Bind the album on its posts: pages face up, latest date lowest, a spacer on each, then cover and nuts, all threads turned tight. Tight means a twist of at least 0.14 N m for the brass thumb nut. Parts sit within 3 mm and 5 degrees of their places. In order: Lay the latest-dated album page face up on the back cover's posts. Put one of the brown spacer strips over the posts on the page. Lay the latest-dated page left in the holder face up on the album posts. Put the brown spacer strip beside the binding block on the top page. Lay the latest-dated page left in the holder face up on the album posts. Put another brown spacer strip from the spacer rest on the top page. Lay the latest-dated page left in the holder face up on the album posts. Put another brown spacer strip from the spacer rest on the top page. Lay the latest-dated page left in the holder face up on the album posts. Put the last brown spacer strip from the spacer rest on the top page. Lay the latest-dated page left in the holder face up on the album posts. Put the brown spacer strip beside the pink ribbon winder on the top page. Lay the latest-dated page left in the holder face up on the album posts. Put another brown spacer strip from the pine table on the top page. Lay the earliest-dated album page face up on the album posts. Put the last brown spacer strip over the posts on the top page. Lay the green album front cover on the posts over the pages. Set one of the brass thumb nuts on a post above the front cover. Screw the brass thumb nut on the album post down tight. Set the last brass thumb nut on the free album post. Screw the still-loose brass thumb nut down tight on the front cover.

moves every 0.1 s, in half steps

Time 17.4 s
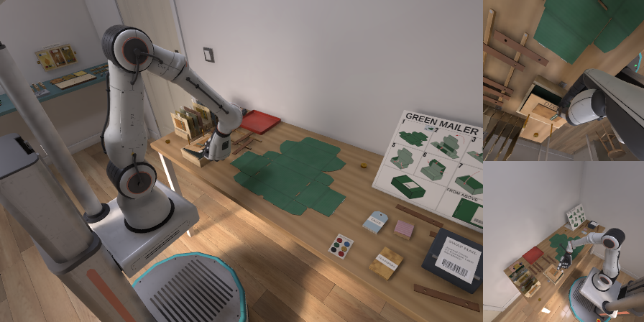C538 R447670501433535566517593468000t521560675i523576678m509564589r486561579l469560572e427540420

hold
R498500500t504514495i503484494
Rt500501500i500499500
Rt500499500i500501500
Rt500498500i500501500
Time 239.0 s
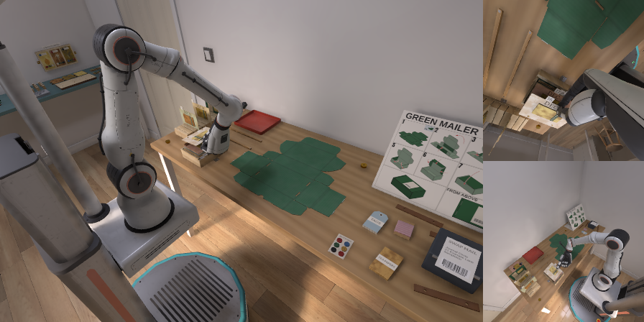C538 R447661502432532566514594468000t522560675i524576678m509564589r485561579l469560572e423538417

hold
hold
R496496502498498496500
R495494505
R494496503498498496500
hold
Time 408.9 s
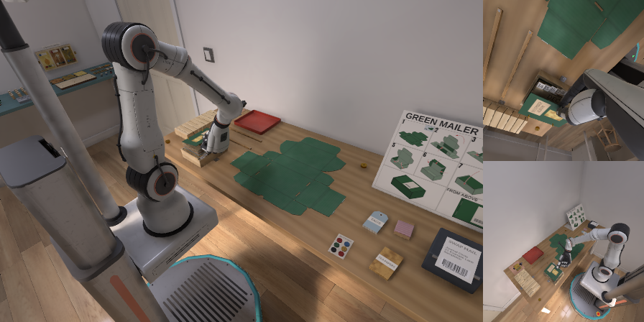C538 R446662503432535564515592465000t522559676i524575678m509564589r486561580l469560572e433537410

hold
hold
hold
Rt504515495i502484494
Rt500501500i500499500
Rt500499500i500501500
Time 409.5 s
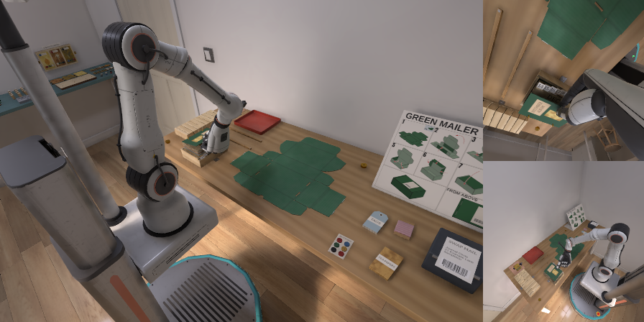C538 R447662503432535564515592465000t521558676i523577679m509564589r486561580l469560572e434537410

Rt500499500i500501500
Rt501498499i500501499
Rt501498499i500502499
Rt501494500i500505499m500499506r500500504l501498504
Rt500494501i499506500r500498505l500498504
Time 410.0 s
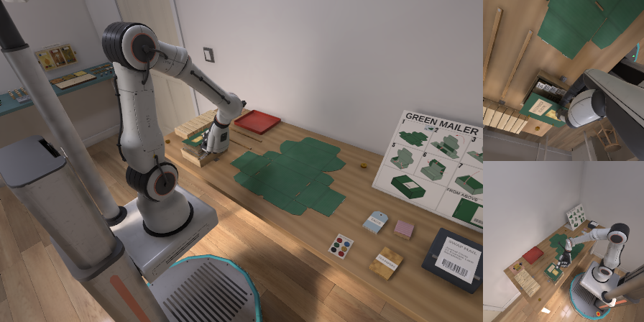C538 R446662503432535564515592465000t522553676i524581677m509563592r486560582l469558574e434537410

Ri499504501m500498511r500497510l501497508
Rm500500506l500499505
R503500494i499502501m499502505r500500505l501500505
R509498489m500500503r500500503l501500502
R518492480m500500503r500500503l501500502
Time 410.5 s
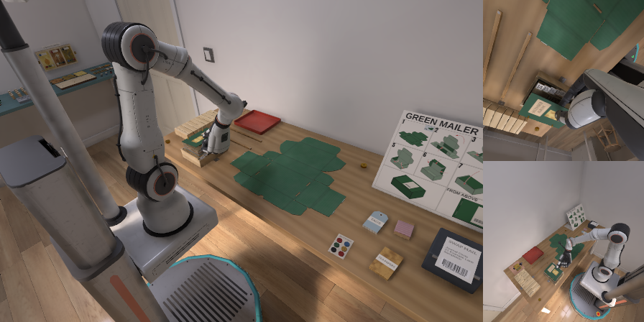C538 R448661502432535564515592465001t522550677i523582678m509563602r486558591l470556582e434537410

R527484473i499503500l500500502
R532468468i500501500m500500502r500499502l500500502
R531446470i500499500m500499502l500499502
R525436475
R518442482m500499501l501499501
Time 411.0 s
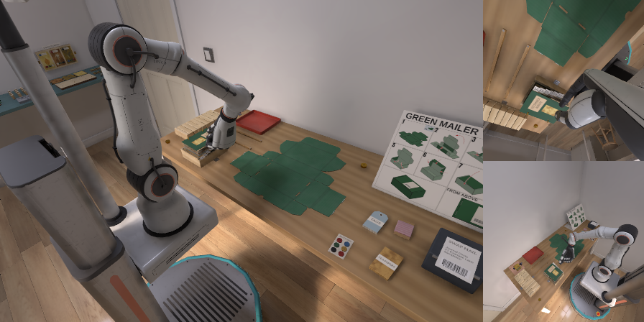C538 R455650494433536565515592465001t522550677i522583678m509562605r486557594l469555584e429535402

R509462491
R504482498
hold
hold
hold
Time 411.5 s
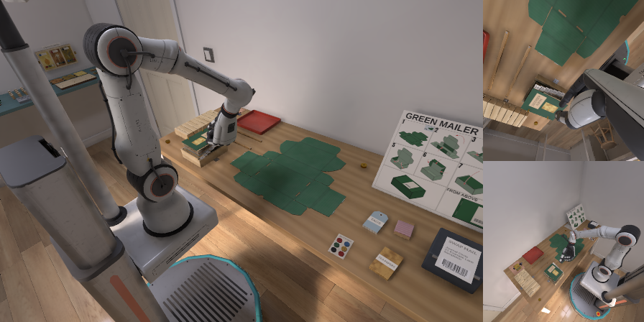C538 R456646493432535564515592465001t522550677i522583678m509562605r486557594l470555585e427535400

Rt500498501i500503501
Rt499485503i498519503
Rt499462504i498543503
Rt500446499i498549499
Rt501455496i500545494
Rt501470494i501526494
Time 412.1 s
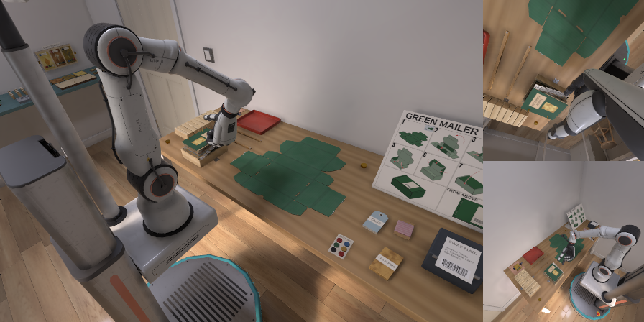C538 R456646493432535564515592465080t521498678i520636679m509562605r486557594l470555585e427535401

Rt500486497
Ri501503499
hold
hold
hold
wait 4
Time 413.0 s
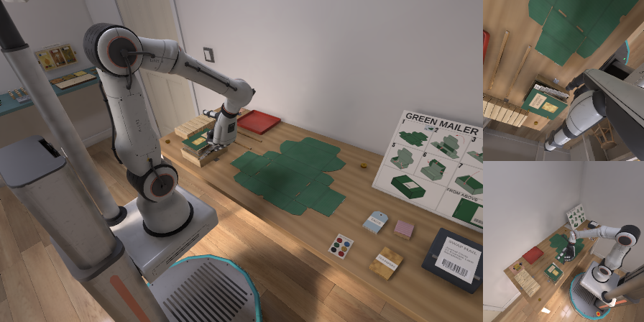C538 R456646493432535564515592465100t521484675i522649676m509562605r486557594l470555585e427535401

R489490507498500496500t500510501i500487502
R474478517493498491500t500516501i500482502
R454466534488498483500t500515501i500484501
R437460548483498480500t500512500i500488500
R422464556481496476500t500513500i500488500
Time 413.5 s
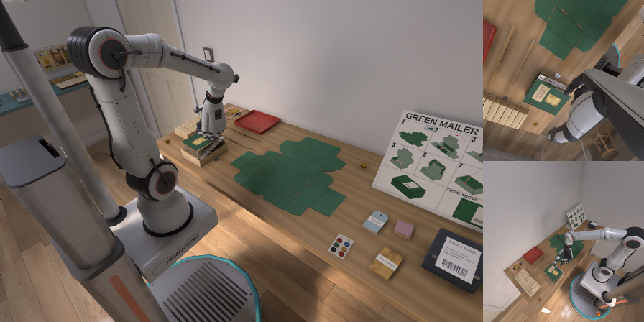C538 R445640502437551559528585456069t521504677i522626678m509562605r486557594l470555585e422535395

R419474560481496476500t500513500i500487500
R415484565481496476500t500512500i500488498
R413494567479496476500t500510499i500488490
R411504567479498476500t500510494i501488482
R411512567481498476500t500510487i502489482
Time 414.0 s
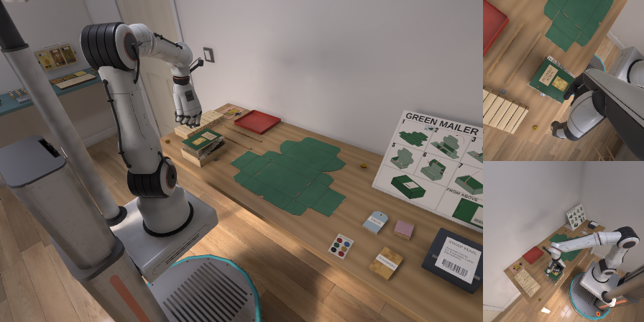C538 R421639519451576544548565441039t522523673i522604663m509562605r486557594l470555585e424535406

R413522565481496478500t501509484i502490489
R415532563481496478500t500503491i501496496
R419542560481498478500t501505490i500497499
R422550558481496476500t501505494
R430558553481496478500t501504495i500498500
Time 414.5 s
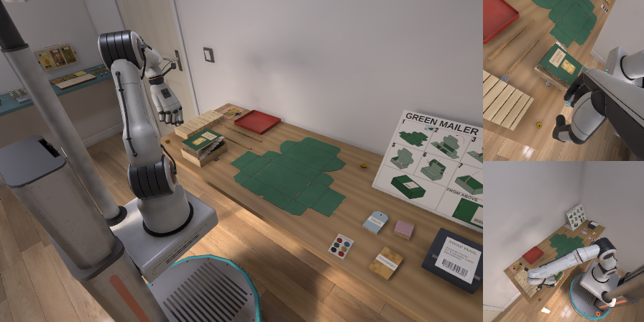C538 R400651535471592525563538433025t523533655i524597656m509562605r486557594l470555585e415545437

R437562548483498480500t501503499i500499500
R445568543483498480500
R454572536483496480500t501503500
R461574531484496482500t500503499i500498499l500500499
R469572526486498484500t500501500i500499500l500501500
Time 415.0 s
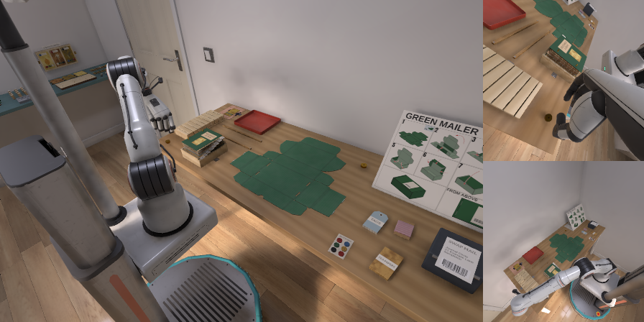C538 R387671544490599508570513430020t524537654i524595656m509561605r486557594l470555584e400569463

R472572522486498484500t500501500i500500501
R480562517490498487500i500501500
R489544509493498491500
R498522504l500499500
R500506500500500500500
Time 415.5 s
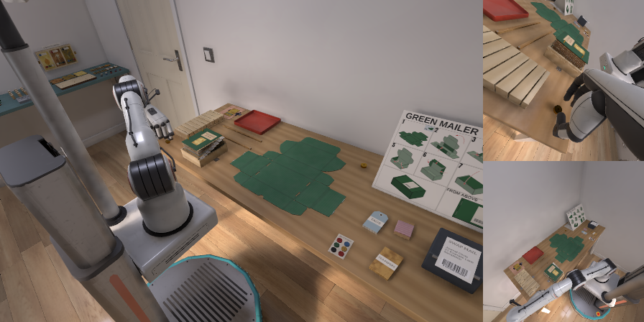C538 R383684547500600500572500430020t524537655i524596656m509561605r486557594l470556585e393590473

hold
R502498498
hold
hold
R502496498
hold
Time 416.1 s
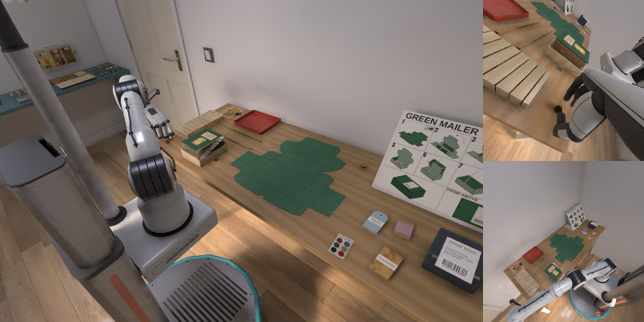C538 R383683547500600500572500430020t524537655i524596656m509561605r486557594l469555585e393590473

hold
R502498498
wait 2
R502502500
R504508502
R504512503
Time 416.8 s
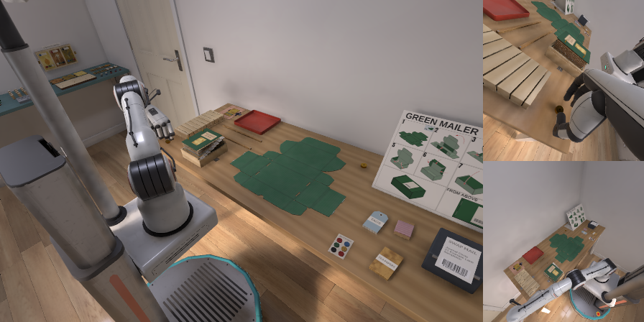C538 R384685548500600500572500430020t524537655i524596656m509561605r486557594l469555585e393591474

R502512504
R502516500
R502520498
hold
hold
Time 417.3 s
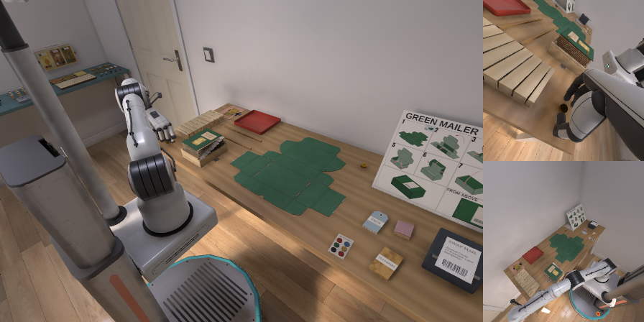C538 R384689548500600500572500430020t524537655i524596656m509561605r486557594l469555585e393594475

R500498498
hold
hold
R502502498
R502506498
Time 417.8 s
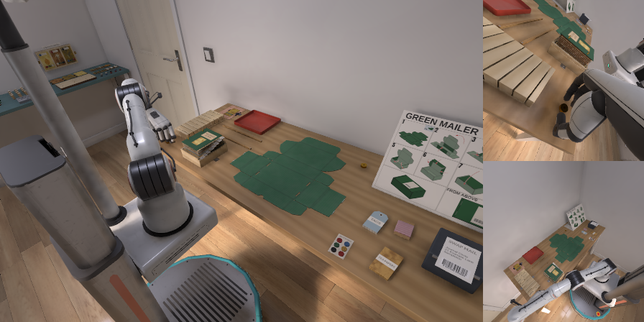C538 R384689548500600500572500430020t524537655i524596656m509561605r486557594l469555585e393594475

R502510498
R500510498
R500510498
R500508498
R502498498i500500501
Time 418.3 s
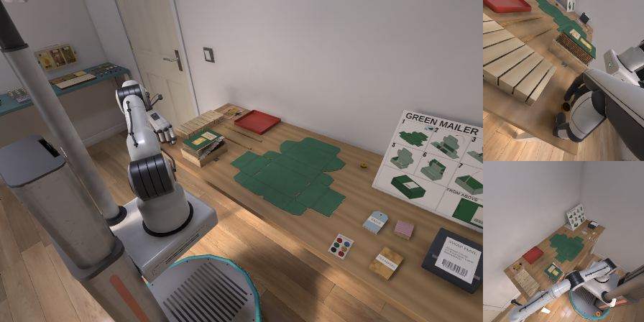C538 R384692548500600500572500430020t524537655i524596655m509561605r486557594l469555585e393595475

hold
hold
Ri500500501
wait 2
Rt500502500i500498501
Rt500505500i500495501
Ri500495500
R500500498i501495500
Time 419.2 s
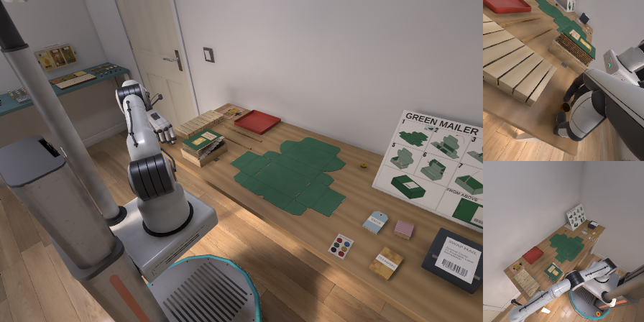C538 R384691548500600500572500430014t524541655i524592657m509561605r486557594l469555585e393595475

Rt501502500i501495500
Rt500502500i500495500
Rt500502500i500495500
Rt500503500i500495500
Rt500504500i500495500
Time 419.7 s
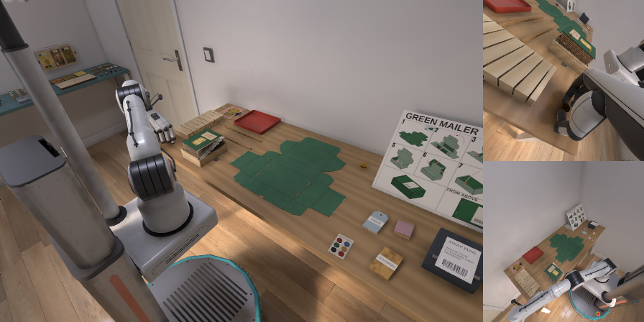C538 R384691548500600500572500430008t524544655i525585656m509561605r486557594l469555585e393595475

Rt500499500i500499500
Rt500502498i500498498m500500499r500501499l501501499
Rt501506497i501495497m500500496r500500496l501501496
Rt501509496i501493496m500499495
R500490498t501505498i501496498m500500495r500500496l501501496
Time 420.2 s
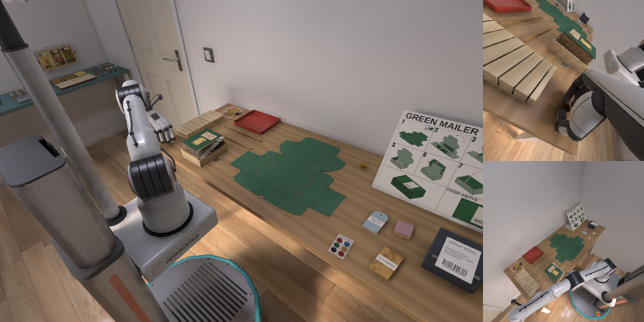C538 R384692548500600500572500430005t525546654i526584655m509561602r486557591l470556581e393595475

R500480498t500503500i500497500m500500495r500500496l501501496
R502462498m500500495r500500496
R502450496m500500496r500501496l500501497
R502462496t500504499i501495498m500500496r500501496l500501497
Rm500501496r500501496l500501497
